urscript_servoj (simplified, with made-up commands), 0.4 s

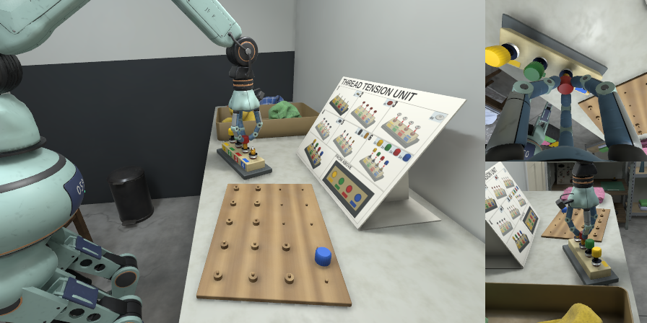R joints 2 41 86 1 45 91, 551 -22 865, 0 1 -100, -8 -100 -1, 21, tips 0 -19 146, 15 9 146, -17 10 146. Torso joints 272. Camera 237 -686 1118, 37 83 -43, 90 -43 -5
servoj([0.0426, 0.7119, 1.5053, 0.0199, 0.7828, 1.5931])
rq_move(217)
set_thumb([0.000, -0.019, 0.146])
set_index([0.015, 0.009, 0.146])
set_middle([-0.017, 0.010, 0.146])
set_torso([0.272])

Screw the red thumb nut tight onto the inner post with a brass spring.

servoj([0.0424, 0.7110, 1.5078, 0.0109, 0.7780, 2.5504])
rq_move(243)
set_thumb([0.000, -0.007, 0.141])
set_index([-0.002, 0.001, 0.137])
set_middle([-0.002, 0.000, 0.138])
